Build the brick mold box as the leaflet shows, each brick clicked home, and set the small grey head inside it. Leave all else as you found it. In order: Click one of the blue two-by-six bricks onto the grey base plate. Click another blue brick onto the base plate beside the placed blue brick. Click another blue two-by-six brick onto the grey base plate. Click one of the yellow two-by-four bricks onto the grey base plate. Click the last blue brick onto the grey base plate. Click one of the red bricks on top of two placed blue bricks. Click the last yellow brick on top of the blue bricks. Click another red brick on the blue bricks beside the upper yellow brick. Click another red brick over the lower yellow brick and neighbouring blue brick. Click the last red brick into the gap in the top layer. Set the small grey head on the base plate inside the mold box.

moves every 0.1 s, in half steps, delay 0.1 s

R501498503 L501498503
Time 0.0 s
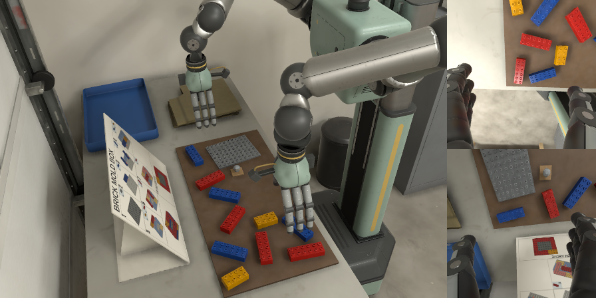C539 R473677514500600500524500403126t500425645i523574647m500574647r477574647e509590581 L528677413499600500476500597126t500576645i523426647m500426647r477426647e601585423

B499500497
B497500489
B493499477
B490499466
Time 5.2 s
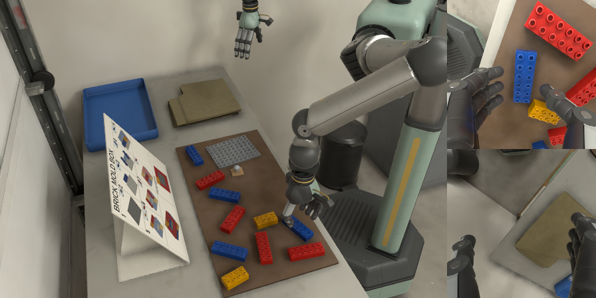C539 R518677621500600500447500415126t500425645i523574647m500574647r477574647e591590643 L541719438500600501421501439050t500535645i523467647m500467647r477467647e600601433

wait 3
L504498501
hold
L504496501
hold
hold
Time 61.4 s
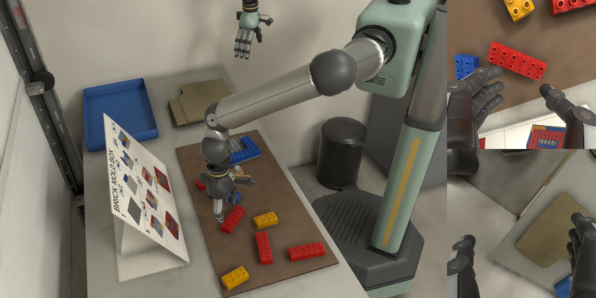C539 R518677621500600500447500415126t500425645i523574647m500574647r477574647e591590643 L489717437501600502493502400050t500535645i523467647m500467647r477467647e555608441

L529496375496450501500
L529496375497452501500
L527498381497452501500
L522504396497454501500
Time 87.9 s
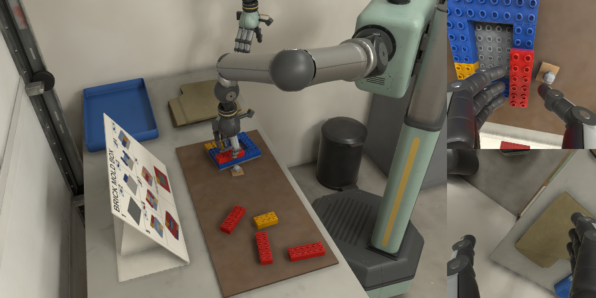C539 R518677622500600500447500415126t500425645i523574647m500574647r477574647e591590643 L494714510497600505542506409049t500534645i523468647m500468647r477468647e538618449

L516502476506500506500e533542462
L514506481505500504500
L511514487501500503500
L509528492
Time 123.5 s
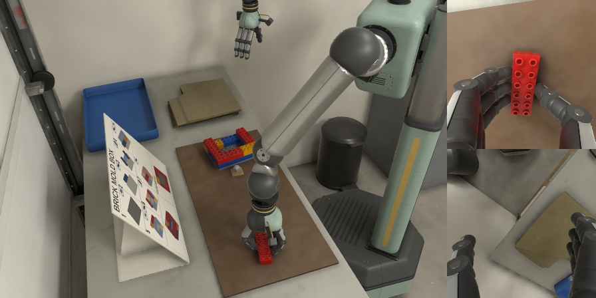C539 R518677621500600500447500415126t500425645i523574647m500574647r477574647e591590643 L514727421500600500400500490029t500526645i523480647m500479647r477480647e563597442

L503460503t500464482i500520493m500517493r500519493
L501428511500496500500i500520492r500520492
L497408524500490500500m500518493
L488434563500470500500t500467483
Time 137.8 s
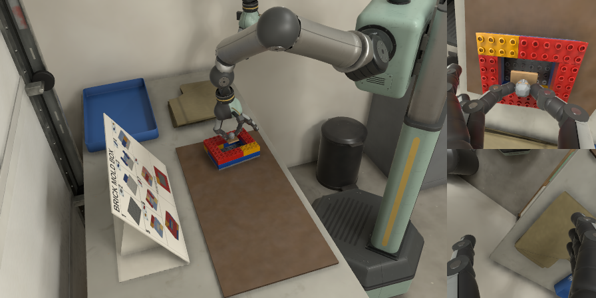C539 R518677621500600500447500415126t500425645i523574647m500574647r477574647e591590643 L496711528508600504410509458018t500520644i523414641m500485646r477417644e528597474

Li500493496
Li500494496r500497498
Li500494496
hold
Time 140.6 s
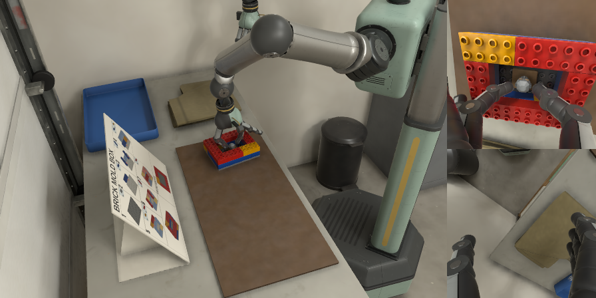C539 R518677621500600500447500415126t500425645i523574647m500574647r477574647e591590643 L495716528508599506410510458027t500524644i523398629m500480646r477413641e525600475

L502436501r500491494
L502440501r500492494
L502464501r500492493
L502488501r500495496
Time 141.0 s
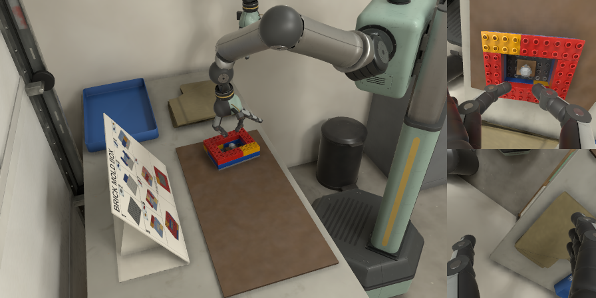C539 R518677621500600500447500415126t500425645i523574647m500574647r477574647e591590643 L496707528508599506410510458027t500523645i523398629m500479646r477404635e530595473

L503498499r500493494
Lr500493494
L504496499t500502500m500497500r500496496
L508488500499500502500t500506500m500494500
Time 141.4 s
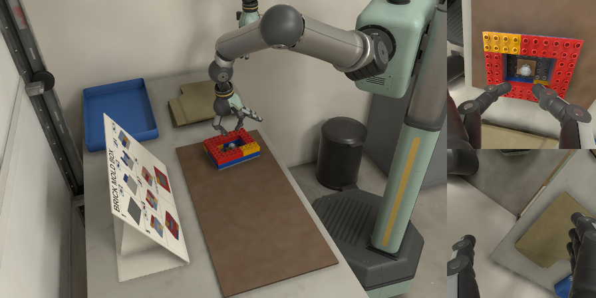C539 R518677621500600500447500415126t500425645i523574647m500574647r477574647e591590642 L495707528508599506410510458028t500524645i523398629m500478646r477398629e530595473

L513476500499500504500t500509500m500491500
L519458500496498505500t500511500m500489500
L523442499496500507500t500512500m500488500
L528434498493500508500t500513500m500488500
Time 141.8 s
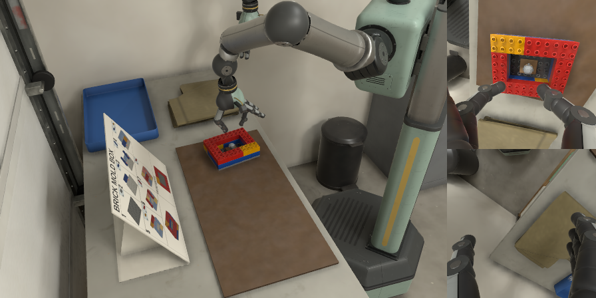C539 R518677621500600500447500415126t500425645i523574647m500574647r477574647e591590643 L499699527505600504409506458049t500534645i523398629m500467646r477397629e534591470

L528438498493500508500t500511500m500490500
L521450498
L515468498497500503500
L507486498
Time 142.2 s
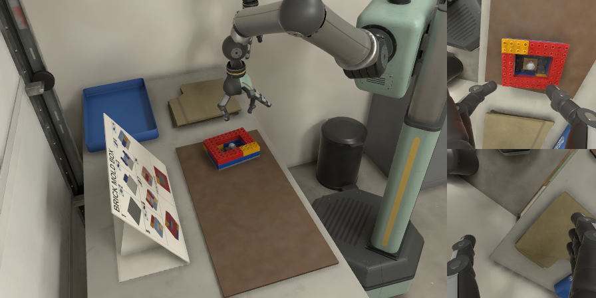C539 R518677621500600500447500415126t500425645i523574647m500574647r477574647e591590642 L503689527500600500409500458069t500544645i523398629m500457646r477397629e540586468

L504494501
hold
hold
hold
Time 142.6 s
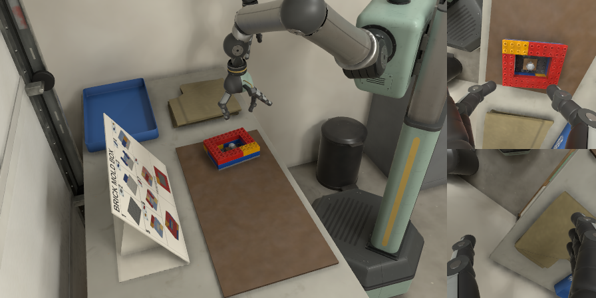C539 R518677621500600500447500415126t500425645i523574647m500574647r477574647e591590642 L503688527500600500409500458070t500544645i523398629m500457646r477397629e541586468

hold
hold
L504498501
hold
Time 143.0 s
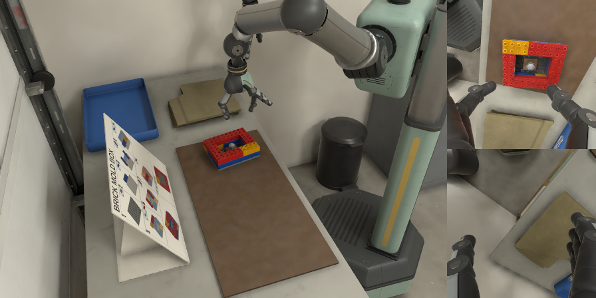C539 R518677621500600500447500415126t500425645i523574647m500574647r477574647e591590642 L503688527500600500409500458070t500544645i523398629m500457646r477397629e541586468

hold
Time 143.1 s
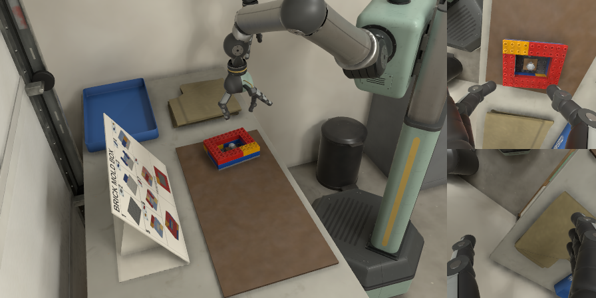C539 R518677621500600500447500415126t500425645i523574647m500574647r477574647e591590642 L503688527500600500409500458070t500544645i523398629m500457646r477397629e541586468

hold
hold
hold
hold
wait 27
done
